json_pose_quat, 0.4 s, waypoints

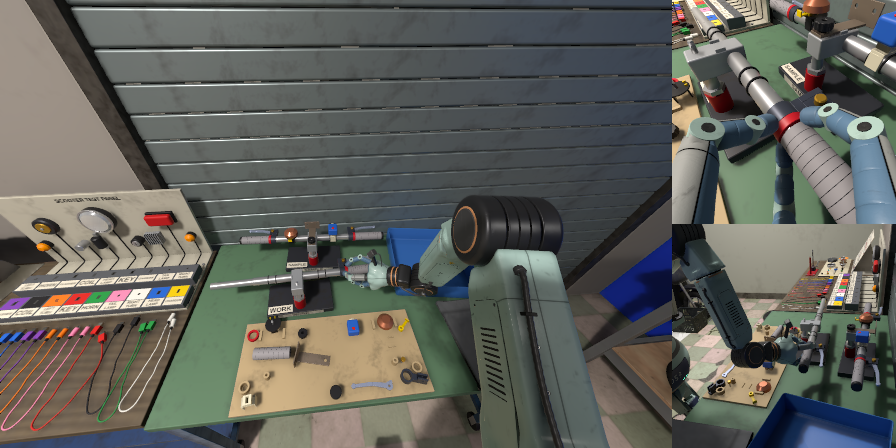R 542 151 120, 41 83 -37, 68 -55 -49, 26, tips 0 -14 141, 22 13 145, -20 12 143. Base. Camera 57 203 740, 77 -2 -64, -3 -100 0
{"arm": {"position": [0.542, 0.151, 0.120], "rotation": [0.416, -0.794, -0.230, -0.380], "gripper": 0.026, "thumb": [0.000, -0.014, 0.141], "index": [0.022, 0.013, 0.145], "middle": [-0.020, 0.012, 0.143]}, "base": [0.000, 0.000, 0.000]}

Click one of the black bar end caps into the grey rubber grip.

{"arm": {"position": [0.541, 0.165, 0.116], "rotation": [0.422, -0.791, -0.236, -0.375], "gripper": 0.011, "thumb": [0.000, -0.011, 0.140], "index": [-0.001, 0.000, 0.134], "middle": [0.000, 0.000, 0.134]}}
